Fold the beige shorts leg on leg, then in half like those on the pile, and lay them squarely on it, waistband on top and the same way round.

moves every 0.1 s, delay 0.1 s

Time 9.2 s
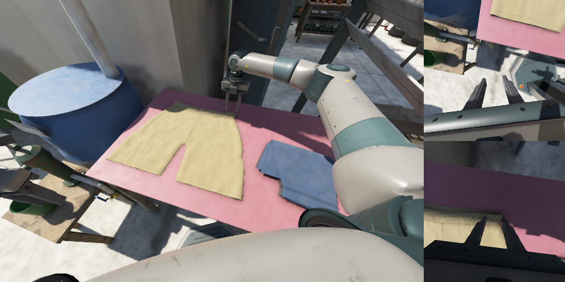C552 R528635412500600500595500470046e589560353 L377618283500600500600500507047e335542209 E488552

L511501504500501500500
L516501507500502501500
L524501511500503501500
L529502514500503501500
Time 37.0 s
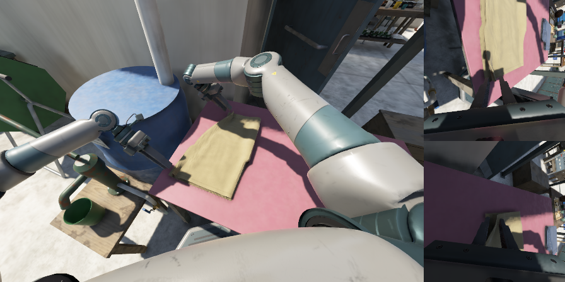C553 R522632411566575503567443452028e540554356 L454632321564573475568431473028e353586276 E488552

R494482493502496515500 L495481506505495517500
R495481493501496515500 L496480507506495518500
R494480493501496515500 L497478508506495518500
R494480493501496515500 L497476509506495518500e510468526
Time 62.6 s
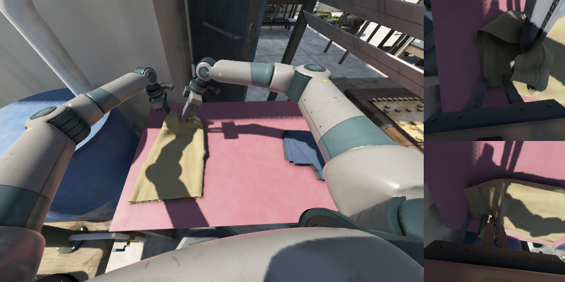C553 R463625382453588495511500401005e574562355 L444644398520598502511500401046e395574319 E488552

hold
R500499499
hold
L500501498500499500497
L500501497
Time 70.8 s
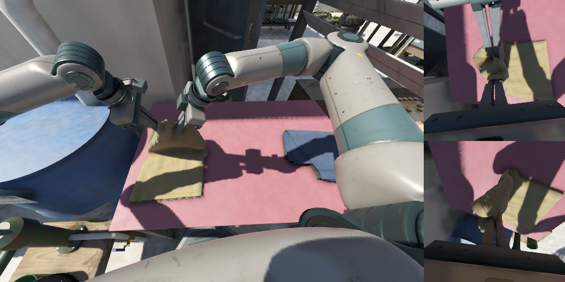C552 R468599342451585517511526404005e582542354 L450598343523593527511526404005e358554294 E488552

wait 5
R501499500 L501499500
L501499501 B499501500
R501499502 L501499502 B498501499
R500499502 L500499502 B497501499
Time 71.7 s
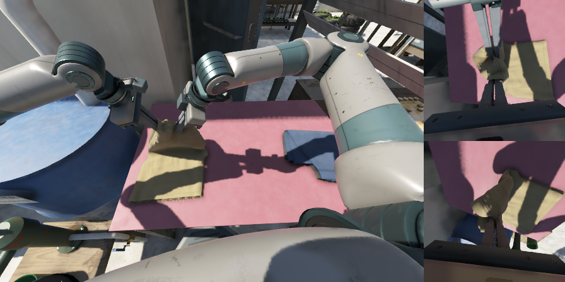C553 R468599342451585517511525404005e582542354 L450598343522594527511526404005e358554294 E488552

R500498503 L501499503 B496502499
R501499504501499500500 L501499504 B495503499
R501499505 L501499505 B494503499
R501499507 L500499506 B494503499
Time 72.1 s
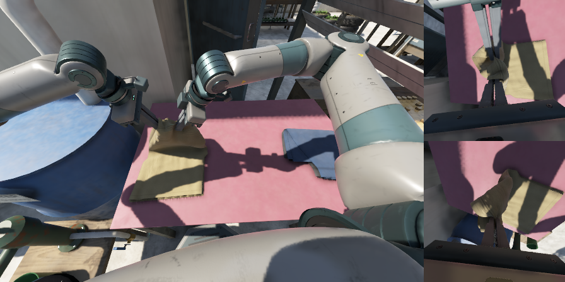C553 R468599344451585517511526404005e582542354 L450598344522594527511526404005e359554294 E488552

R501499508 L501499507501499500500 B493503498
R501499509 L501499508 B492503498
R501499509 L502499509 B492504498
R501498509 L501498509 B491505498
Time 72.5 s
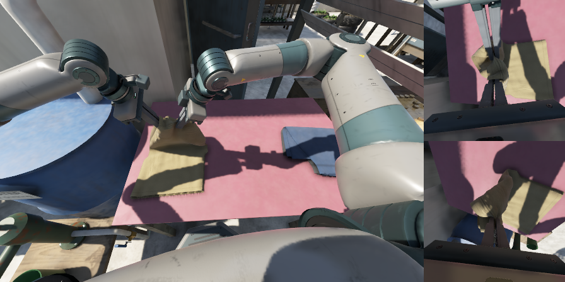C553 R468599347451585517512526404005e584543354 L450598347522593528512526404005e360554296 E488552

R501499511 L501499511 B490505498
R501499511500499500500 L501499511 B490505498
R502499512 L502498512500499500500 B489505497
R501499514 L502499513 B488505497
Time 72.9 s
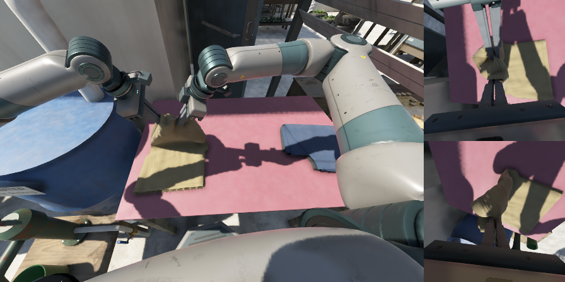C552 R468599351451585517512526404005e585543354 L451598351522593528512526404005e361555297 E488552

R501499514 L501499513 B488506497
R501498514 L501498513501499500500 B488506497
R501499515501499500500e503498499 L500499515 B487506497
R501499516e504498499 L501499516 B486507497
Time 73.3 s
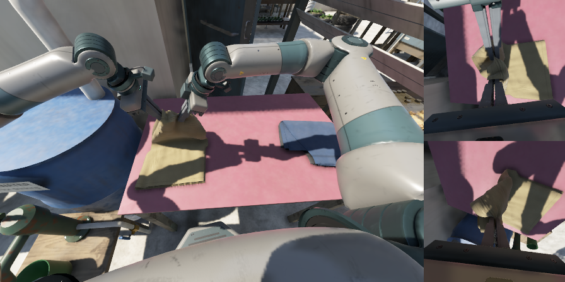C553 R468599356451585516513526404005e586544354 L451598356522593528513526404005e363555299 E488552

R502498516e502502500 L502499516501499500500 B486507497
R501498516500499500500e501504500 L501499516 B486507496
R500498517e502503500 L501499517 B486507496
R501500518500499501500 L501499517500499500500 B485507496
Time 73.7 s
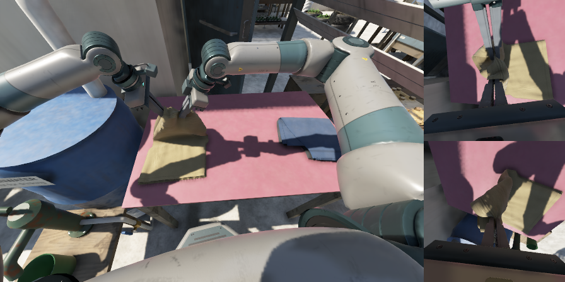C552 R469600362451585516514526404005e587544354 L451599362522593529514526404005e365555302 E488552

R500499518 L501498517e507498507 B484507497
R501498518501499500500 L501497517 B484508497
R501498518501499500500 L501498517501499500500 B485508496
R500499519 L500499518 B485508496
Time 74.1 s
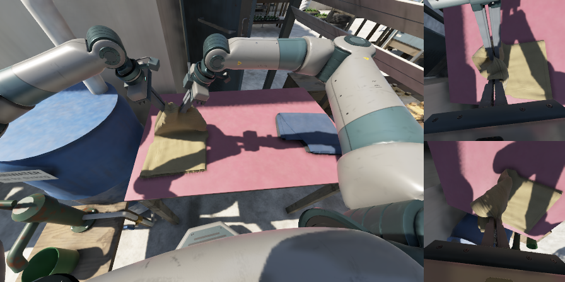C553 R469599369450585515515526405005e587544354 L451598369522593529515526405005e367554304 E488552

R501500520 L500500519 B484508496
R501499519500499500500 L501499518500499500500 B484508496
R501498518 L501498517 B484507496
R500498518 L501498518501499500500 B484507497
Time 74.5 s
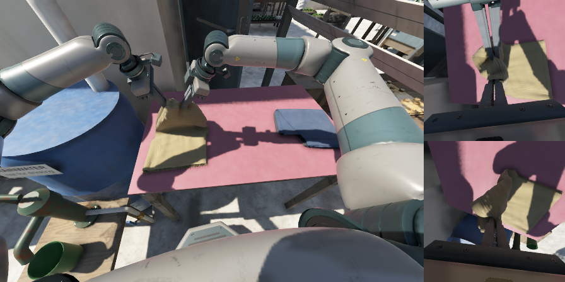C553 R469599376450585515516526405005e587545354 L451598375521593529516526405005e370554306 E488552

R500499519 L501499519501499500500 B484507497
R500499518501499500500 L500499518 B485508496
R500499518 L500499517500499500500 B485508496
R501499518 L500499517 B485508496
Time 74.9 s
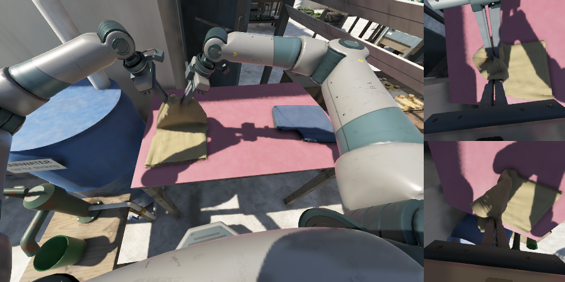C553 R469599382450585514517526405005e585546354 L451598382521593529517526405005e373554309 E488552

R500499518 L500499517501499500500 B485507497
R501498517500499501500 L500498517501499500500 B485507497
R500499517e493501502 L501498516 B485507497
R500498517 L500498516500499500500 B486507496
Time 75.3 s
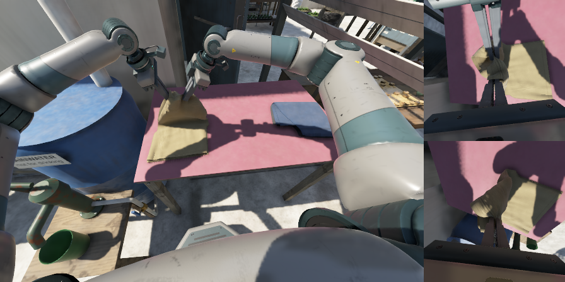C553 R469599389450585513518526405005e584547355 L451598388521593529518526405005e377554312 E488552

R500498516501499500500 L500499515 B487506496
R500499515 L500499515501499500500 B487506497
R500499515 L500499515501499501500 B487506497
R500499514 L499498514 B488506497
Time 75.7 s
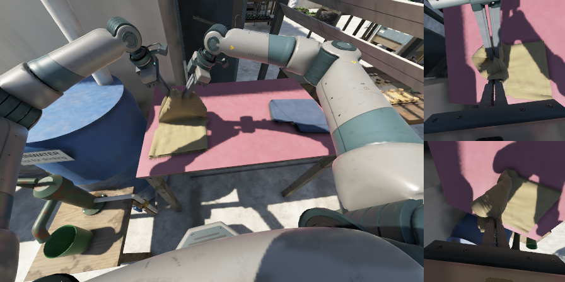C553 R469599395449585513519526405005e582547355 L451598394521593529519526405005e380554314 E488552

R500498513 L500498513 B489506497
R500499513500499500500 L500499512500499500500 B489505498
R499499513 L500500512 B489505498
R500499511 L500499511 B490505498
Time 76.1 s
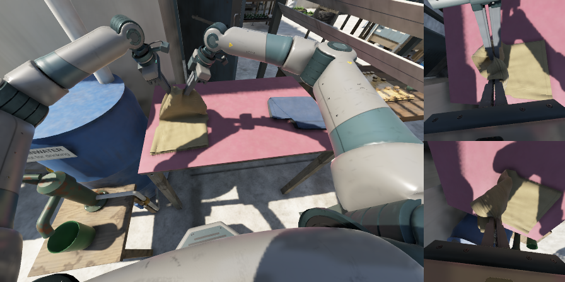C553 R469599400449585513520526405005e580548355 L451598399520593529520526405005e383553316 E488552

R500498510 L500498510 B491505497
R500499509 L499498509501499500500 B492504498
R500499509 L500499508 B492503498
R500499508 L500499507 B493503499
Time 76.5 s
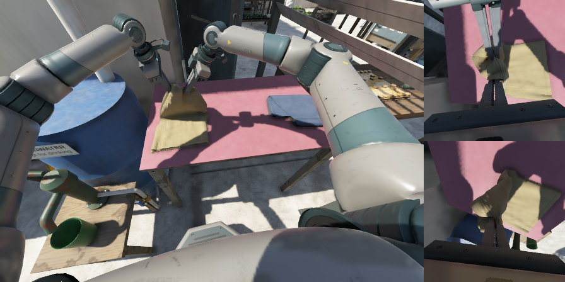C553 R469599404449585512520526406005e578548356 L451598403520593530520526406005e386553317 E488552

R500498506501499500500 L501499506 B494503499
R499498505 L500499505 B495503499
R499499505 L499499505 B495502498
R500499504 L500499504 B496502499
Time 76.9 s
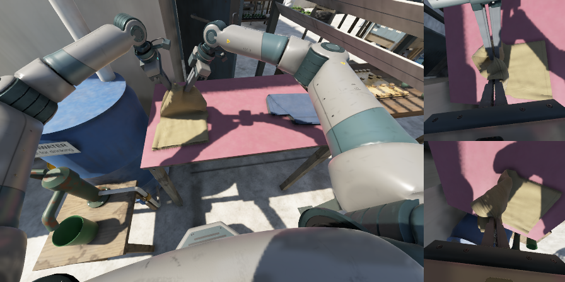C553 R468599406449585512521526406005e576548356 L451598405520593530521526406005e388553318 E488552

R501499503 L500498503 B497501499
hold
R500499501 L500499501 B499501500
hold
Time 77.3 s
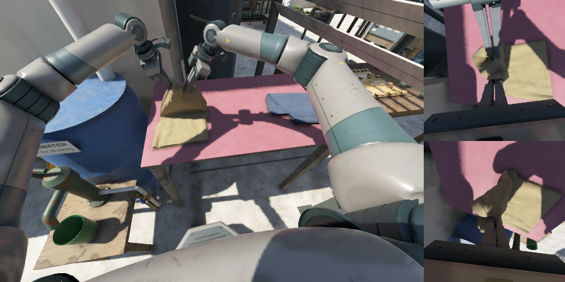C553 R468599408449585512521526406005e576549356 L451598406520593530521526406005e389553319 E488552

hold
hold
hold
hold
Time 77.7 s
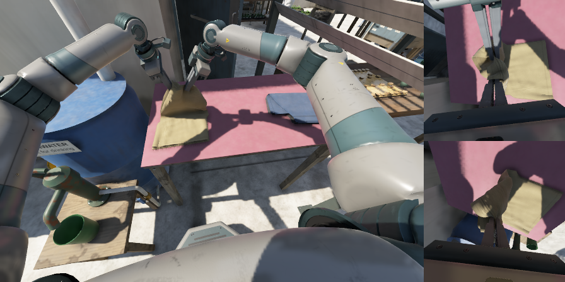C553 R468599408449585512521526406005e575549356 L451598407520593530521526406005e389553318 E488552

hold
hold
R501501495502500500500 L500501495502500499500
R501504491503501499500 L501503492503501499500
R502507486505501498500 L502507486505501498500
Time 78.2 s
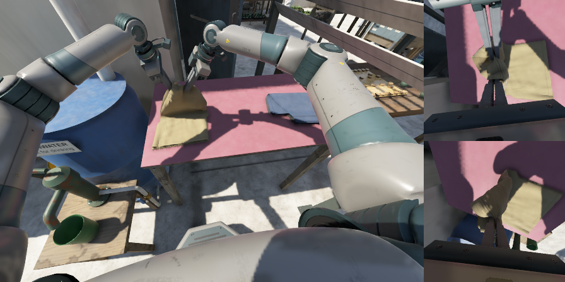C553 R468599408449585513521527406005e576549355 L451598406520593531521527406005e388553318 E488552

R502509482507501497500 L503509482507502496500
R504513478508502497500 L503512478508502495500
R505515476509502497500 L504514476509503495500
R505516475509502496500 L504514475510503495500
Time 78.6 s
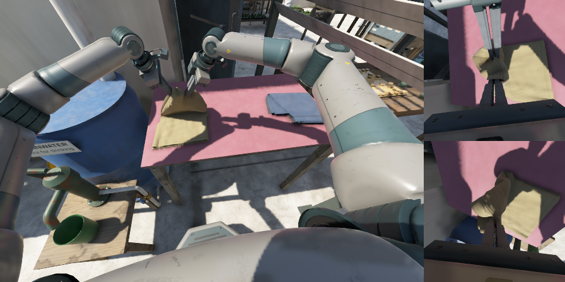C553 R469604402453585521520534408005e580548355 L452602400524589538520534408004e381558313 E488552

R505516475510502495500 L505515475510503495500
R505516475510502495500 L505515475510503495500
R505516475510503496500 L505515475510503495500
R505517476510503496500 L505516475510503496500
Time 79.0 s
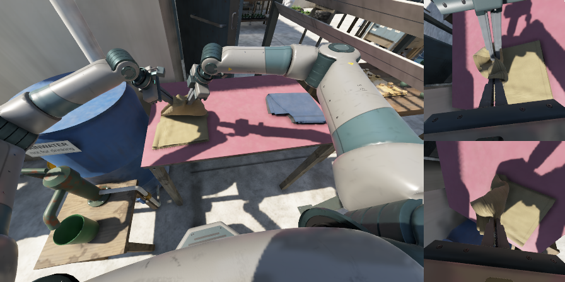C553 R471610393458585533520544412005e583548354 L453608392530582548520544412004e371566306 E488552

R505517476510503497500 L506516474510504496500
R505517476510503497500 L506516474510504497500
R505517476510504497500 L506516474511504497500
R506517476511504496500 L506516475511504497500
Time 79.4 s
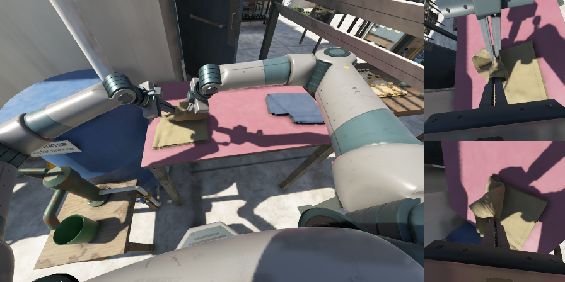C553 R473616386463582544518553417005e583551354 L455614384536575556518553417004e364575297 E488552

R506517477511504496500 L506516476511504497500
R505517477511504497500e485513503 L506516476510503497500e489522476
R505516478510504497500 L505516477510503498500
R505516478509503498500 L506516478509503499500
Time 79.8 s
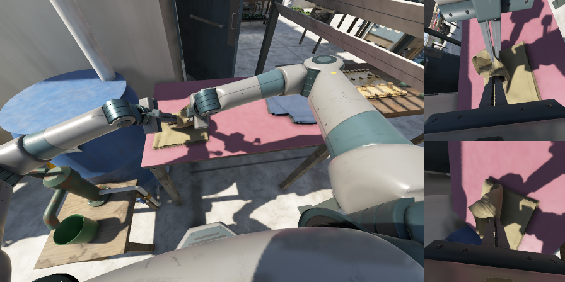C553 R475622378468576556517563424004e579556355 L457620376540566564517563424004e360584288 E488552

R505517479509503498500 L505517478509502500500
R505517480509503499500 L506517479508502500500
R505516480509503499500 L505517479508502500500
R504514481508503499500 L504516482508502500500
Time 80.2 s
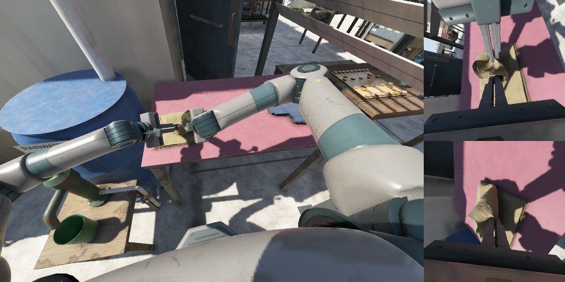C552 R476628371472571565516570431004e574562356 L459626369542559569515570431004e357592280 E488552

R504513483507503499500 L504515483507501500500
R503510487506502500500 L504512487506501500500
R503508490505501500500 L503509490505501500500
R502504494503501500500 L502505494
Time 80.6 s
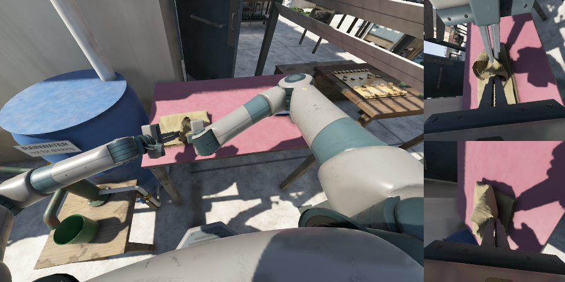C552 R477632366474566571515575436004e568570356 L460631364543554572514575435004e357599274 E488552

R502502496
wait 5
R501499500
hold
hold
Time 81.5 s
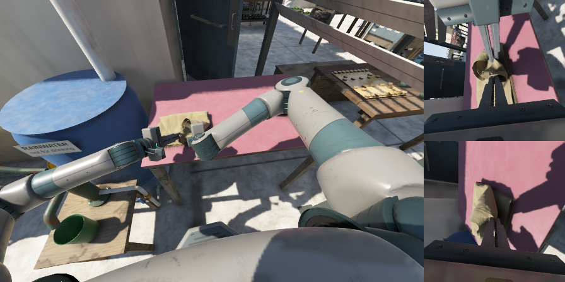C552 R478634365475564573514577437004e567572355 L460632363544552573514577437004e357601271 E488552

hold
R502500498499500500500 L501501498
R503502496498500500500 L501502496
R503503495498500500500 L502504494
R503503495498500500500 L502504494
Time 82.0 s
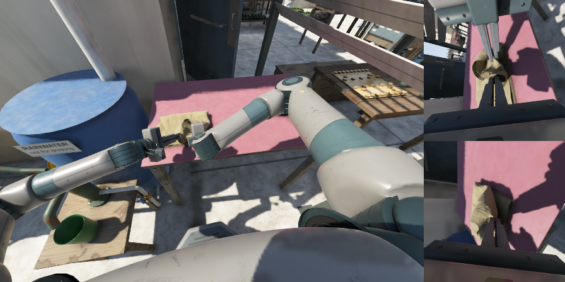C552 R478634364475565572514576436004e568572355 L460633362544552573514577437004e357602271 E488552

hold
R502501498499500500500
R501500499
hold
hold
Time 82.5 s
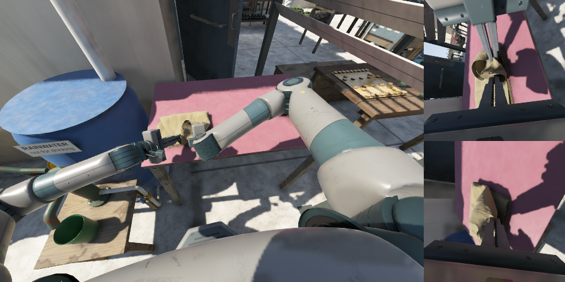C552 R479635364475566570514574435004e568572355 L460634361544552573514577437004e357603270 E488552

hold
R501499499500500500526
hold
R501498498499500499500
R501498498498500499500
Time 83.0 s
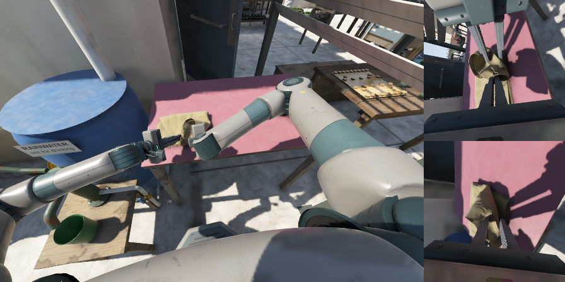C552 R479635364475567570514574435031e568572355 L460634361544552573514577437004e357603270 E488552

R502497496
R503498495498500500500
R504497493496500500500
R505496491494500499500e504491501
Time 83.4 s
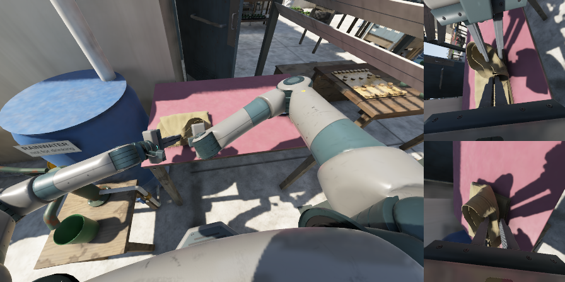C552 R479635363476568569515573433030e568571355 L460634361544552573514577437004e357603270 E488552

R508494486492500498500e504488501
R510493480490500498500e506487501
R513491477489500497500
R514490478488500497500
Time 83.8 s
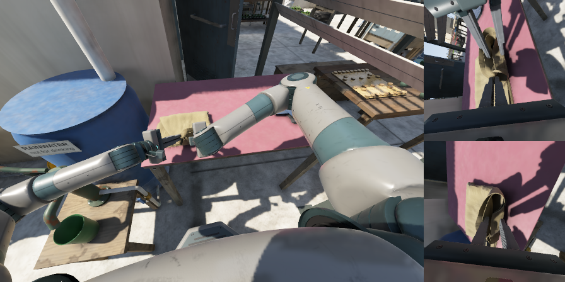C552 R481634358477574563516566427030e570568356 L460634361544552573514577437004e357603270 E488552

R514489482487500497500
R513487488486500498500
R512485493485499498500
R512484496483499498500
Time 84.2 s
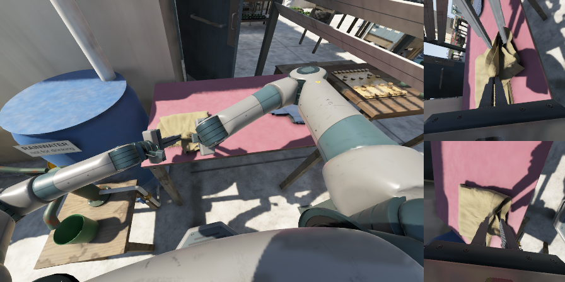C552 R486630352479584551518554418030e575563356 L460634361544552573514577437004e357603270 E488552

R512481498482499498500
R512479500481499498500
R512477502482499499500
R511478503484499499500
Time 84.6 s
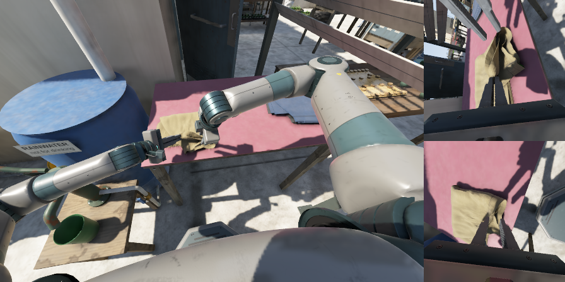C552 R489625352481592535520538410030e583555355 L460634361544552573514577437004e357603270 E488552

R509481504487500499500
R506485503491500499500
R504490502494500500500 L500499499
R502495501
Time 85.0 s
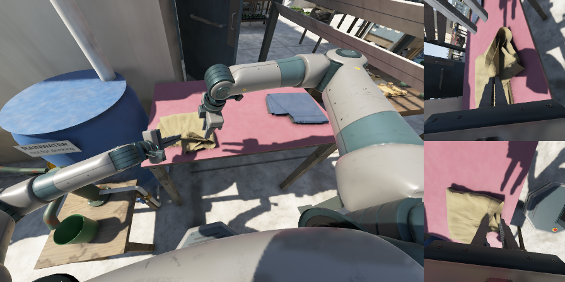C552 R493618353482597516521520404030e589551353 L460634361544552573514577437004e357603270 E488552

hold
hold
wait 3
R500499498
hold
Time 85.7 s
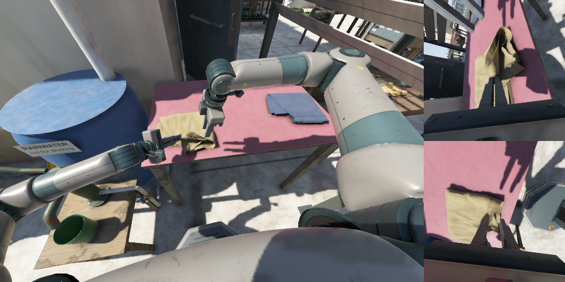C552 R493617354482597513522517404030e590550353 L460634361544552573514577437004e357603270 E488552

hold
R500499499
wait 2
L500499499500500500526
L500499498499500500500
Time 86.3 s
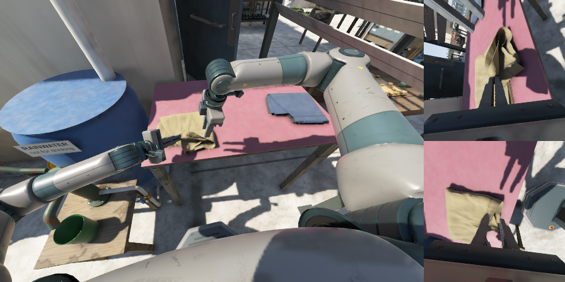C552 R493617353482597513522517404030e589550353 L460634361544552573514577437004e357603270 E488552

L500499498499499500500
L501499497499499500500
L501499496498499500500
L501499495
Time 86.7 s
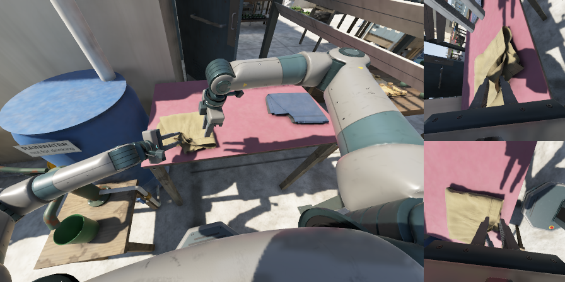C552 R493617353482597513522517404030e589550353 L460634361543553573514576437030e357602270 E488552

L500499493496499501500
L500500491495498501500
L501499485492497502500
L501499478490497502500
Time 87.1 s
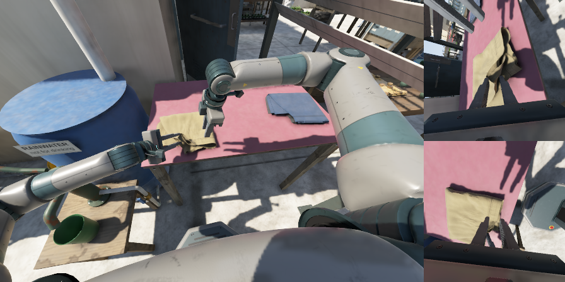C552 R493617353482597513522517404030e589550353 L460634359542556571515574434030e357602271 E488552

L502498473489497502500
L501497472489496502500
L501496475488496502500
L500495480488496502500
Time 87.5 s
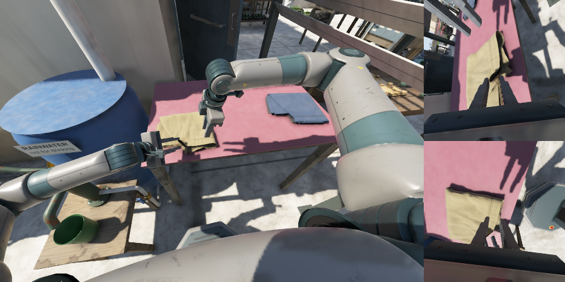C552 R493617353482597513522517404030e589550353 L460634351538565566516565426030e357600274 E488552

L497492487485496504500
L493488492482495507500
L488481495479494509500
L486476495478494509500
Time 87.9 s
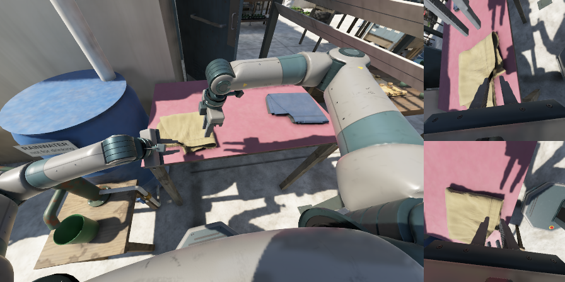C552 R493617353482597513522517404030e589550353 L459632346532577556518553417030e359594281 E488552

L483473496478494509500
L482472497479494509500
L482475500481495509500
L482478505483497508500
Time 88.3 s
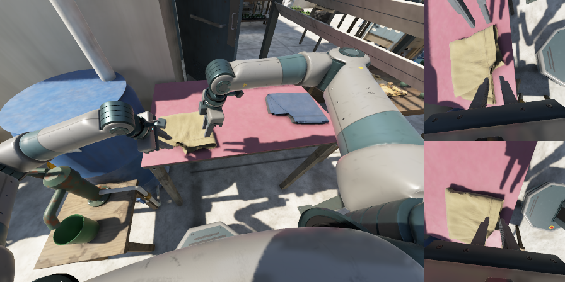C552 R493617353482597513522517404030e589550353 L454623345520591536520532407030e363581293 E488552

L482481513486498507500
L481483521487498506500
L480485527489499506500
L481487530490499506500
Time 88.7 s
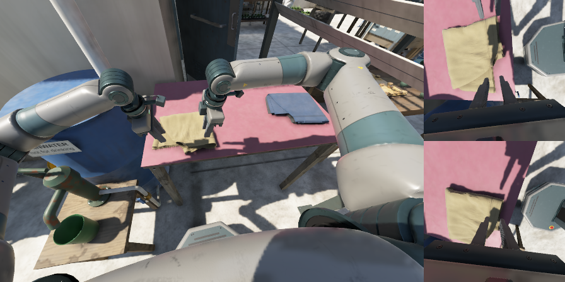C552 R493617353482597513522517404030e589550353 L447617348511598519521516404030e366571300 E488552

L484490527492499505500
L488493521494499504500
L493496512
R500499499
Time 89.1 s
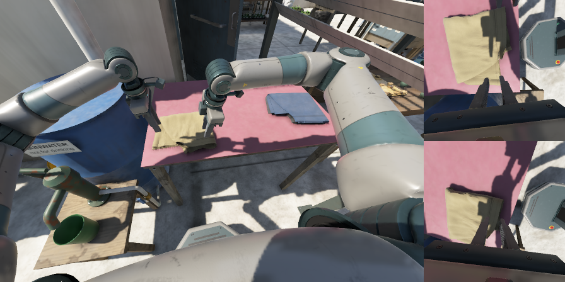C553 R493617353482597513522517404030e589550352 L441613358505600507522506403030e371566305 E488552

L499499501500500500500
hold
hold
R500499504500500499533e497497501 L502499499500501500470
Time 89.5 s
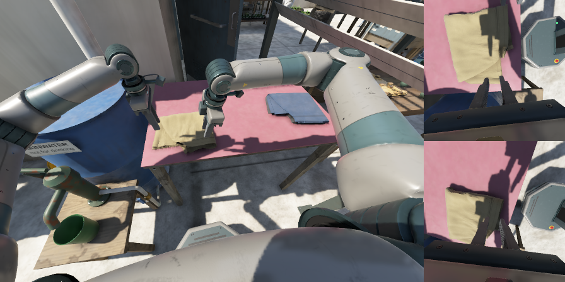C552 R493617353482597513522517404030e589550353 L440613359504600506522505402030e372566306 E488552

R501498509499500498500e497495500 L505499500500503501500
R500497517497501498500 L509500501499506501500e509497508
R501497523496501497500 L511502501499509502500
R500495530496501496500 L513501502499510502500
